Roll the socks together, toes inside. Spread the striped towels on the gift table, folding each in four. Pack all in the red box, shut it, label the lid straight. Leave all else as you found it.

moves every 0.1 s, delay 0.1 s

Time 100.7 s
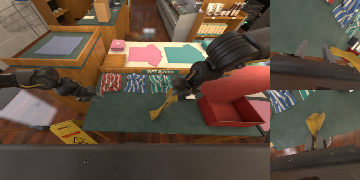C555 R555610315489598518597514482007e619520303 L440637323547587517581450530045e356552286 E500554

R519467503502494500500
R520466503503495499500
R519468503502495499500
R516474503502496499500
R511482502501497500500
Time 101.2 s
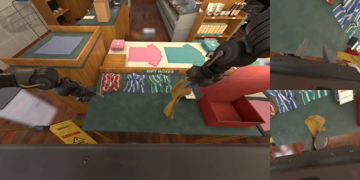C555 R565591316487597521599514493007e630513288 L440637323547587517581450530045e356552286 E500554

R506491501
hold
hold
hold
hold
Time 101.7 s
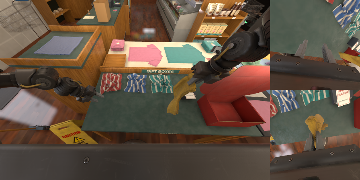C555 R567588317487597521599514495007e634512283 L440637323547587517581450530045e356552286 E500554

hold
hold
R500500500500499500500
hold
hold
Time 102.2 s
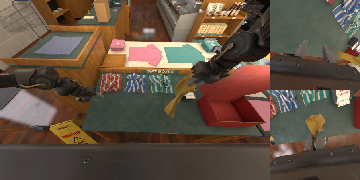C555 R567588317487597521599514496007e633512283 L440637323547587517581450530045e356552286 E500554

hold
hold
hold
hold
hold
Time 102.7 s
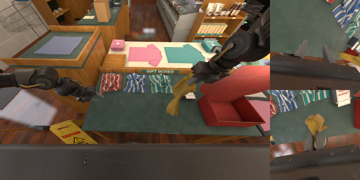C555 R567588317487597521599514496007e633512283 L440637323547587517581450530045e356552286 E500554

hold
hold
hold
hold
hold
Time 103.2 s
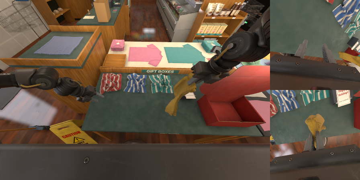C555 R567588317487597521599514496007e634512283 L440637323547587517581450530045e356552286 E500554

hold
hold
hold
hold
hold
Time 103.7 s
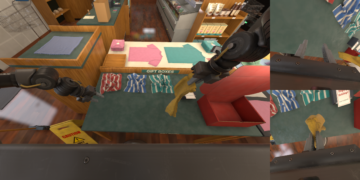C555 R567588317487597521599514496007e634512283 L440637323547587517581450530045e356552286 E500554

hold
hold
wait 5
R497506498500499502500
R493514496500499505500
R488521496500498506500
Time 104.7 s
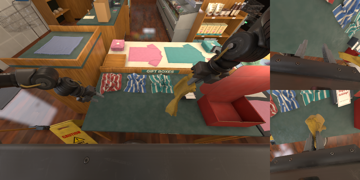C555 R567588317487597521599514496007e634513283 L440637323547587517581450530045e356552286 E500554

R483524497500497506500
R478525498499496505500e493512517
R474524499498496505500
R472522499498496504500
R472522499499496504500
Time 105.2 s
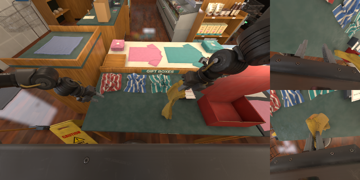C555 R558600315476595519597524500007e632520290 L439637323547587517581450530045e355552286 E500554

R473523499499495503500
R475523499498495503500
R475523498498495502500
R475524498498495502500
R475524498498494502500
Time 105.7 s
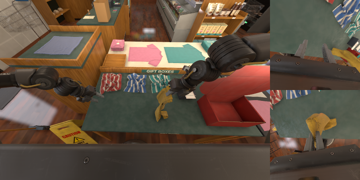C555 R545612315471595514596529507007e623527302 L440637323547587517581450530045e356552286 E500554

R475524499497494503500e482519518
R476524498498495503500
R476525498498495502500
R476525497498495502500
R475524499498494502500
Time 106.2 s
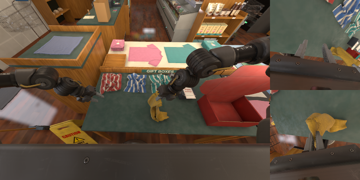C555 R532624314466594507594532514007e613537312 L440637323547587517581450530045e356552286 E500554

R475524498498495502500
R476524498498495502500
R476523498497495502497
R476523498497494502505
R476523498498494501500
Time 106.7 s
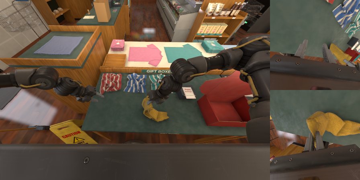C555 R521635313464593500591535521007e603549319 L440637323547587517581450530045e356552286 E500554

R475524497499495501500e473519509
R475523498499495500500
R476523498499495500500
R476524497499495500500
R476523498499495500500
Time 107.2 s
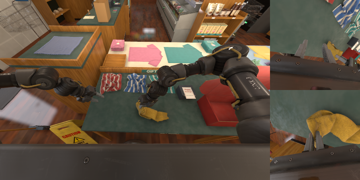C555 R508648312463593493588537528007e590559323 L440637323547587517581450530045e356552286 E500554

R476523498499495499500
R475523498498495499500
R474523497498494499500
R475521497499495500500
R480517498500496500500
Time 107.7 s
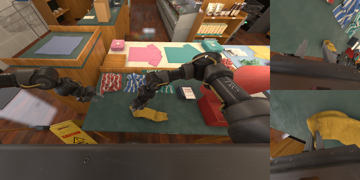C555 R496660311465593487586537535007e575569325 L440637323547587517581450530045e356552286 E500554

R487512498500497500500
R493507499
hold
hold
hold
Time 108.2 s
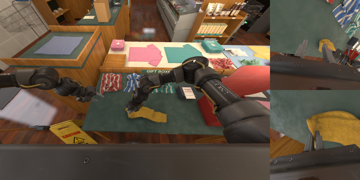C555 R489666310466593485584537539007e568573325 L440637323547587517581450530045e356552286 E500554

hold
hold
R500499501
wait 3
R499503499499500502500
R498506499498501505500
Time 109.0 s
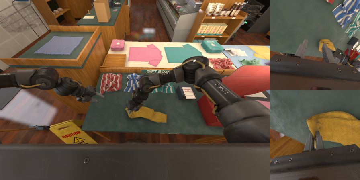C555 R489665311466593485584537539007e568573325 L440637323547587517581450530045e356552286 E500554

R497509498497501508500
R497510498496501510500
R498510499495501510500
R499509500495501511500
R501508500496501511500e520515492
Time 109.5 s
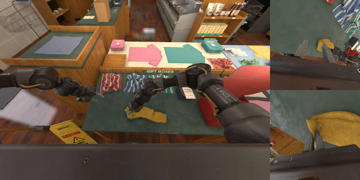C555 R488670310453586480579551534007e574580322 L440637323547587517581450530045e356552286 E500554

R504508501496501511500
R504506501497501509500
R504504502497501506500
hold
R501500500
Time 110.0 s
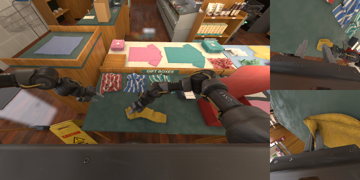C555 R489673311441577476571563530007e583587318 L439637323547587517581450530045e355552286 E500554

hold
hold
R500500500500500501500
hold
hold
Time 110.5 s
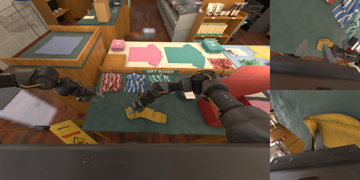C555 R489673311441577476571564529007e584587318 L440637323547587517581450530045e356552286 E500554

hold
R502497500501500499523
R503495501501500497500
R507494503502500495500
R510495504503500492500
R513496505504500491500
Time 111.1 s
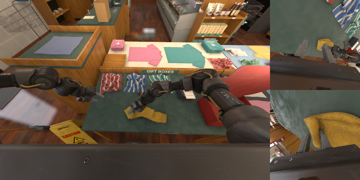C555 R491671311443579477573561530030e584585319 L440637323547587517581450530045e356552286 E500554

R513495505504500490500
R514495505504500489500
R514493506505500489500
R512492505505500488500
R508491503504500488500
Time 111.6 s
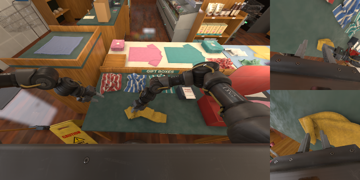C555 R497669314457589483582546534030e581577322 L440637323547587517581450530045e356552286 E500554

R504490502504500489500
R503490501504500489500
R501489500504500489500
R499488500504499490500
R498489499504499492500
